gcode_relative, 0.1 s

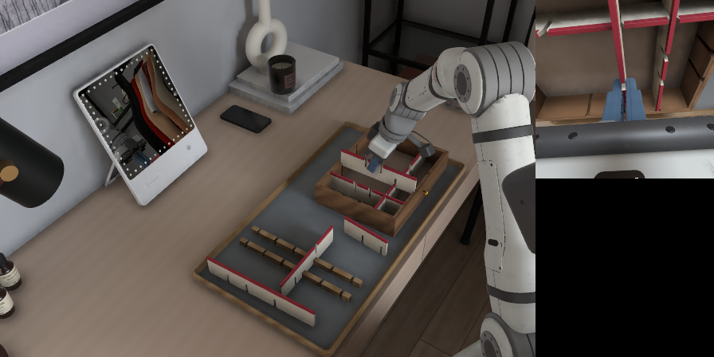R 634 -157 851, 29 13 -95, -40 92 0, 3. Camera -195 535 1779, 67 -33 -67, -49 -87 -6

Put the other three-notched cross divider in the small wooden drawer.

G91 G1 X0.1 Y-0.3 Z-8.0 A0.0 B0.0 C0.0 S0.0
